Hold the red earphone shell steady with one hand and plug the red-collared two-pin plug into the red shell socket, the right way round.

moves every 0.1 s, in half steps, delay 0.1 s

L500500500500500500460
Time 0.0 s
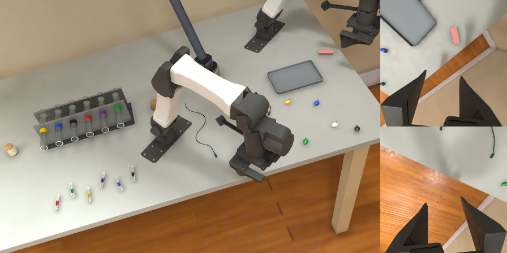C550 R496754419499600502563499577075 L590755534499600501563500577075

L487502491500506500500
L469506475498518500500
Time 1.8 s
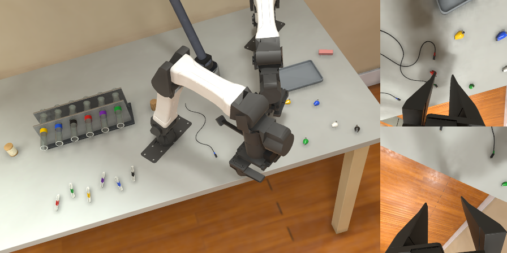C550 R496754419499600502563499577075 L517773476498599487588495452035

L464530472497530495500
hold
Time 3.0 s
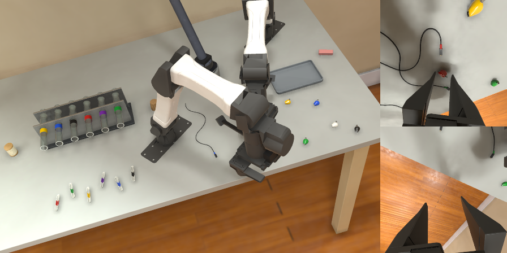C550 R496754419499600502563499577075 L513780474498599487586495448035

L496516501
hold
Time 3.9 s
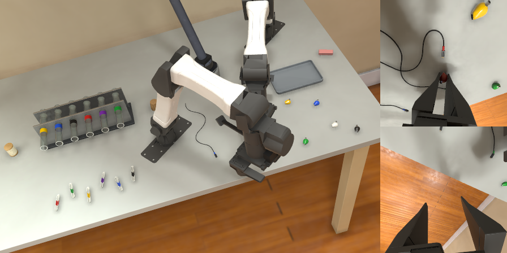C550 R496754419499600502563499577075 L513778475498599488588497453016

L566478500508406508500
L589490501511388510500
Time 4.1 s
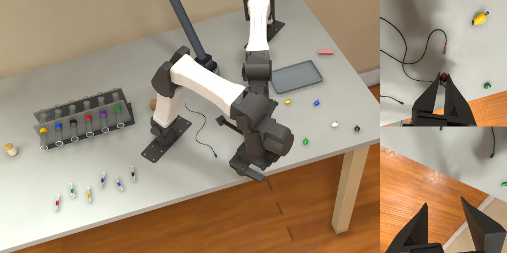C550 R496754419499600502563499577075 L516775474498599489596498472016

L597498501513380509500
L591506500514378507500
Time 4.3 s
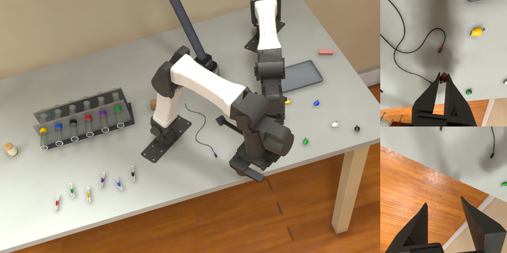C550 R496754419499600502563499577075 L525774474499600491600502507016

L581514501514378505500
L560522500511392503500
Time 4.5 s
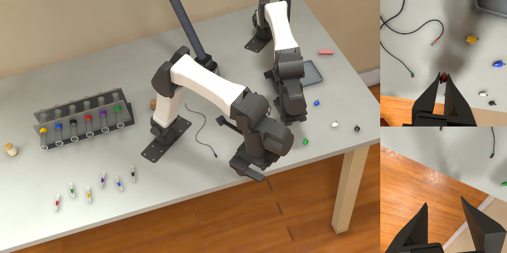C550 R496754419499600502563499577075 L533775474500600495591502542016

L535528500509412502500
L516530500506442501500
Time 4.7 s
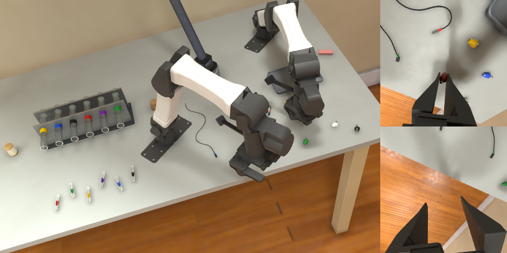C550 R496754419499600502563499577075 L537776474500600498572502569016

R500500500500500500460 L504536501504470501515
R502502510496504499460 L500530502
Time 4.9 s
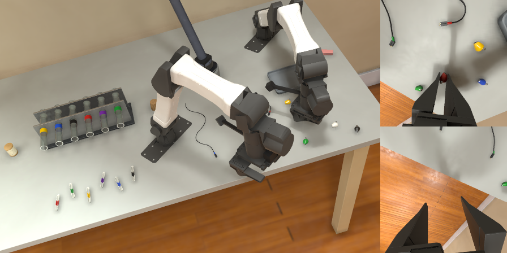C550 R496754419499600502563499577061 L538780474499600499559501581030

R507508529491510496460
R515512560482518492482 L502496500
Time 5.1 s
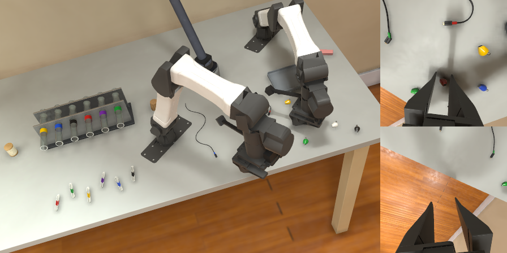C550 R496755420500600500564500577033 L538781474499600500559501581031

R525516595470528487500 L502472500
R534518619461536483500 L500462498496500507500
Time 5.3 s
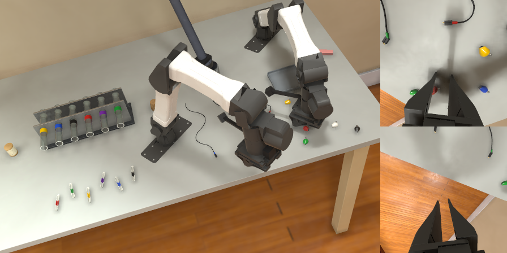C550 R499757428503600492570504571020 L539780474499600500559500581031

R537520633458540481500 L502468500488502519484
R538522637456544482500 L505476505478506536500
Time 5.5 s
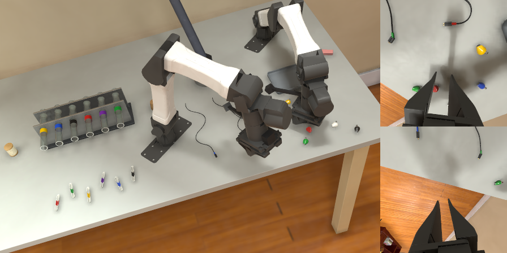C550 R501758436506598482576507564020 L539777474497600499559503581030

R534524638457544484500 L509474512469508551500
R532526638457544484500 L510478514461510559500
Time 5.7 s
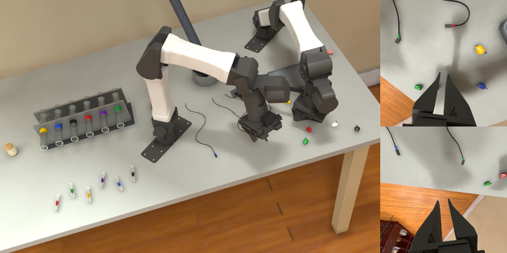C550 R505760448508595469584510553020 L539776474485599493559515579015

R530526639456544482500 L507488513456512564500
R530534637456542482500 L505500511459510558500
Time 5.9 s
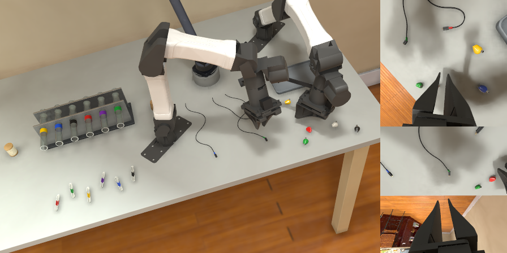C550 R509762459508590456591511540020 L540775476467593482557534575015

R531542633457540484500 L504504509466508545500
R527550609464532486500 L503500505479504530500
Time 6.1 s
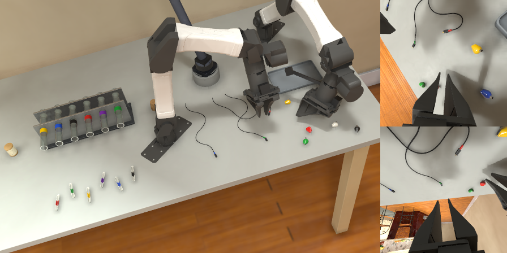C550 R512765471506583444596511527020 L540775476451583474551552568015

R517558576475522490500 L502494501487502515500
R508554541486512495500 L502496500
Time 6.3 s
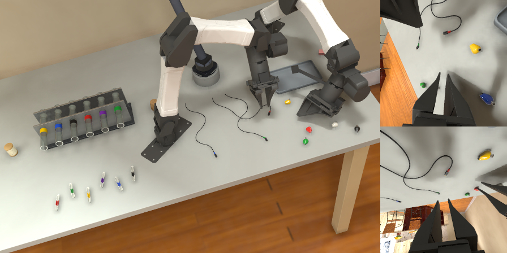C550 R514771482503575434598509515020 L541775477444576469547561564015

R502542516
R501526504
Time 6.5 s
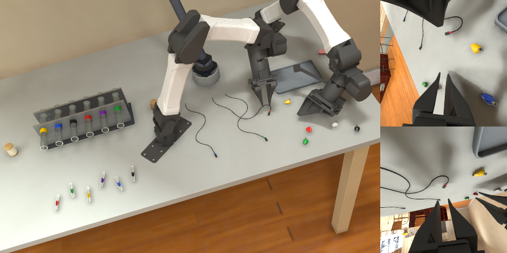C550 R515774483502574433599509513020 L541775477443576469547561564015

hold
hold
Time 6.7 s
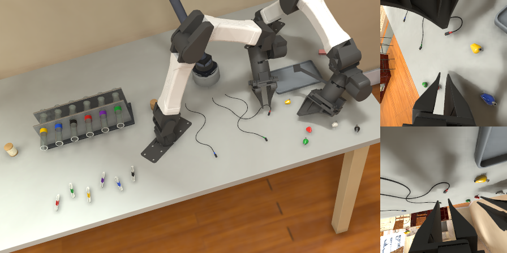C550 R515775484502574433599508513020 L541775477443576469547561564015

hold
R504516491
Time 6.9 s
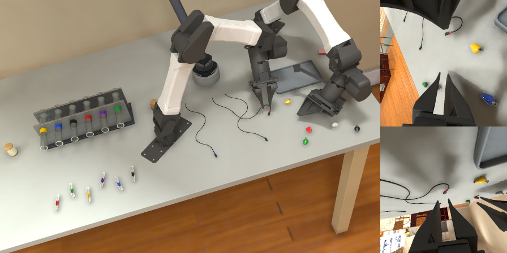C550 R515776484503574433599508513020 L541775477443576469547561564015

R508524484497500503500
R508528484
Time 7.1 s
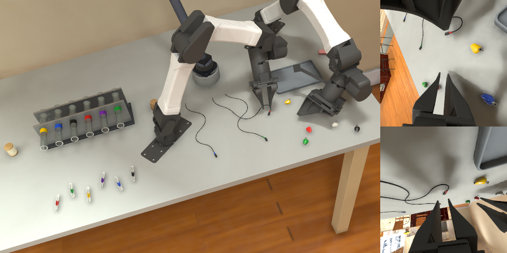C550 R516778483502574432599509513020 L541775477443576469547561564015

R507526486497502503500
R504518491
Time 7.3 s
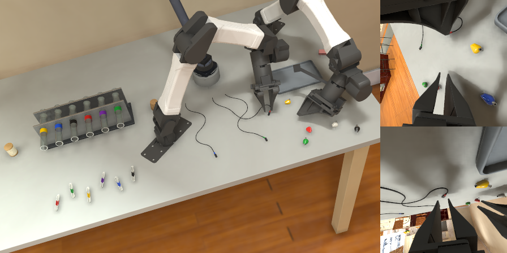C550 R516780482501573432599510512020 L541775477443576469547561564015

R503514495
hold
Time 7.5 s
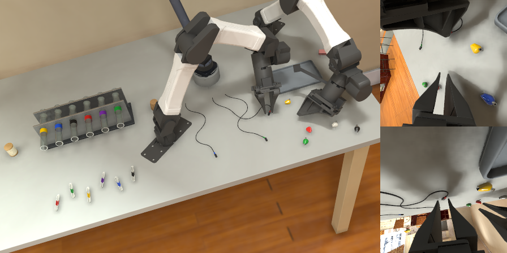C550 R517780482501573432599510512020 L541775477443576469547561564015

hold
hold
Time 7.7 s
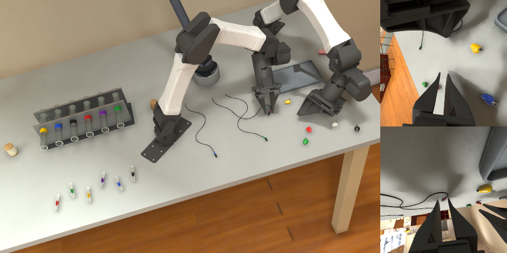C550 R517781481501573432599510512020 L541775477443576469547561564015

R503502497501500498500
R504500499503500497491
hold
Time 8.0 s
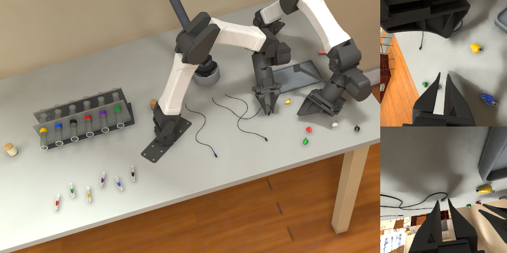C550 R517781481501574432599509512011 L541775477443576469547561564015

R504502499501502498500
R502502500
R502502500501502498489
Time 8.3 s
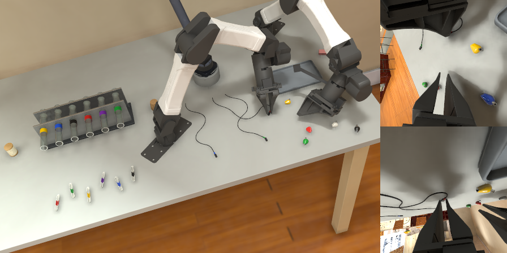C550 R517781481501574432599509512012 L541775477443576469547561564015

hold
hold
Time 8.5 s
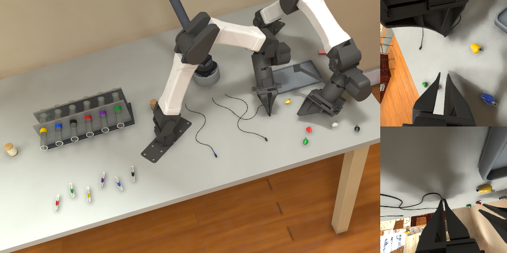C550 R517781481501574432599509512005 L541775477443576469547561564015

hold
hold
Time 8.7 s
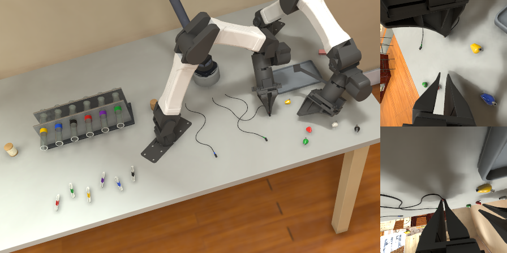C550 R517781481501574432599509512005 L541775477443576469547561564015

hold
R501488498502490500500
R499478496502478500500
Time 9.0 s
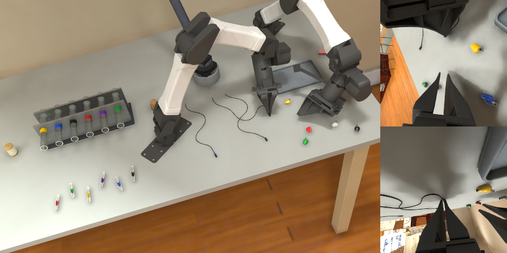C550 R517780481503574433598509515005 L541775477443576469547561564015

R497472495504460499500
R495474489506442501500 L500500500498502499513
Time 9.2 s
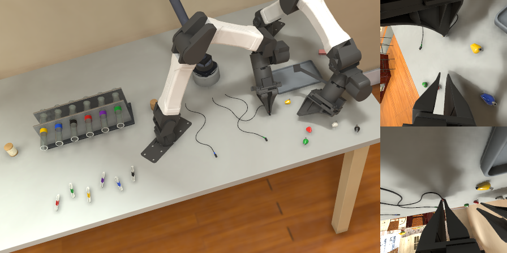C550 R516778481512575435596509527005 L541775477443576469547561564017

R493484487506430501500 L501498496487506491500
R491490488504424501500 L506494490475510481500
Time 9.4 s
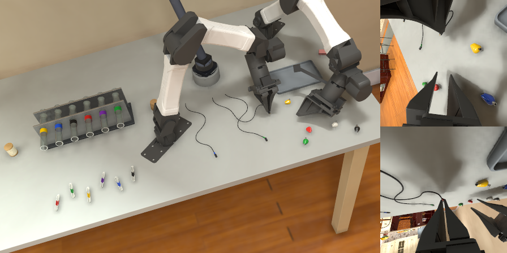C550 R516777481522577440590508543005 L541775477444576468548562562028

R488498486504424501500 L510486481460518464500
R488500486504422501500 L512478472449524451500
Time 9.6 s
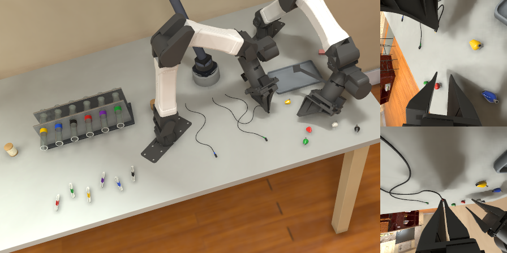C550 R515777480534578448578508562005 L541775475449577462556563553028

R490502486504424501500 L513478468446526441500
R490500486504422501500 L517482467448526439500
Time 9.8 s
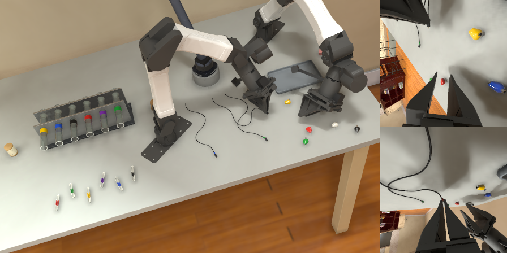C550 R514777478547579461557506582005 L543772472461578451573559534028

R490502486504422501500 L518492465453526433500
R490502486506422501500 L520502464456528430500
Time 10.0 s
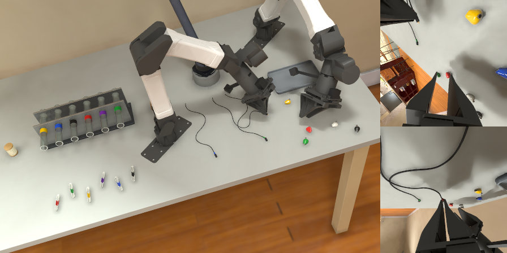C550 R514777478552580471542505591005 L544772469469577444583551524028

R491502488506424501500 L515512469460526428500
R493502487506426501500 L511520477463524427500
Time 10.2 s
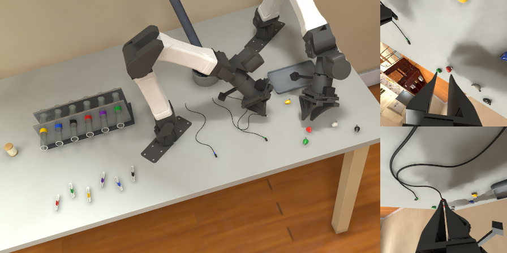C550 R513778476557581489515503599005 L546774466483574435595529509028

R495500489504440499500 L507518486472520437500
R498500492504456499500 L506512490480514451500
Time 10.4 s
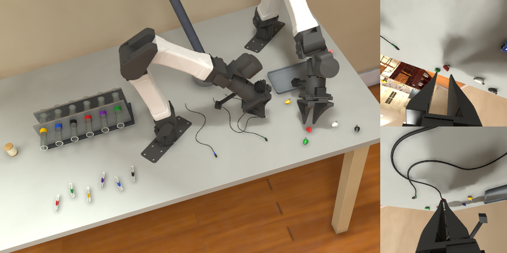C550 R512778475558581498500502600005 L546776465491572431599515503028

R499500496502474500500 L505504495487508470500
R500498498
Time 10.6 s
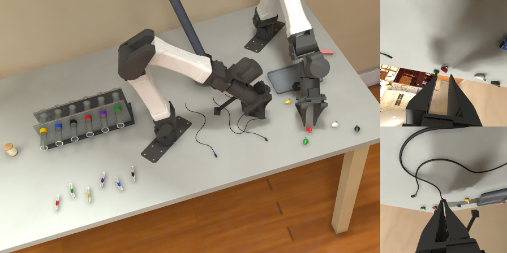C550 R512778475558581504491501600005 L547776465497569428600504499028

hold
hold
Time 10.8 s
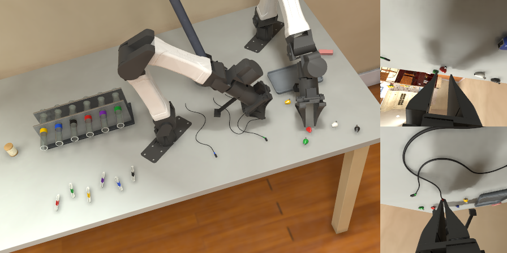C550 R512778475558581505489501599005 L547777465497569427600503499028

L496508499500500498500
L493518498502498500500
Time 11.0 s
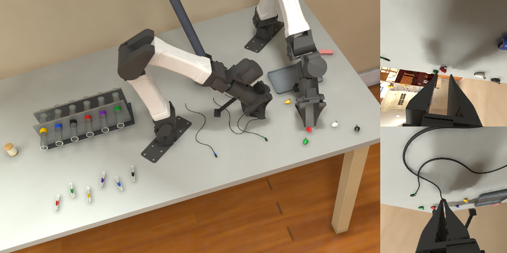C550 R512778475558581505489501599005 L546777465498569427600502499028

L493520496
L495520497500498500495
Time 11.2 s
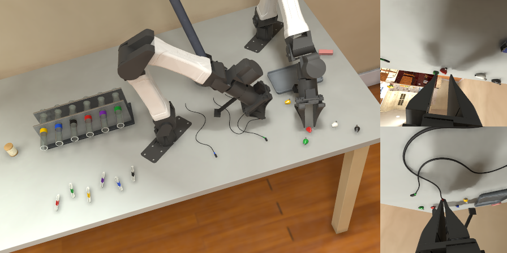C550 R512778475558581505489501599005 L546778464498569428600503500028

L498516499
L498514500
